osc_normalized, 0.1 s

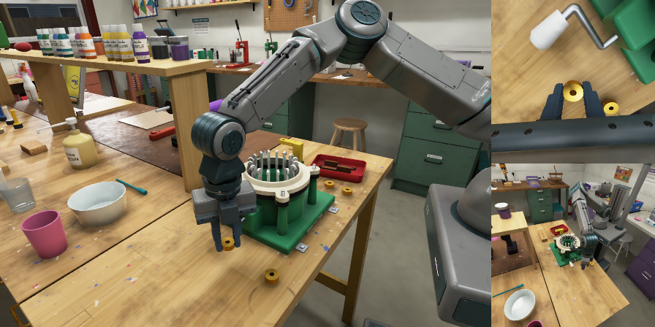R 549 264 921, 1 0 -100, -74 -67 0, 26. Camera 316 643 1312, 39 -80 -44, -91 -42 -4

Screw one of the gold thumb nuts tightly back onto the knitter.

[0.038, -0.084, 0.126, 0.000, -0.005, 0.240, 0.99]
